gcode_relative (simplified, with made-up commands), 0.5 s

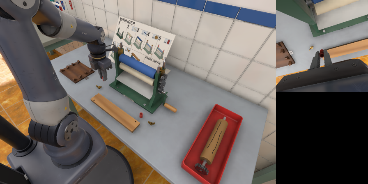R 369 136 118, 1 0 -100, 0 -100 0, 15. Camera 42 -352 607, 54 43 -73, 63 -77 2

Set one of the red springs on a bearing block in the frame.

G91 G1 X20.8 Y0.3 Z111.7 A0.0 B0.0 C0.0 S0.2
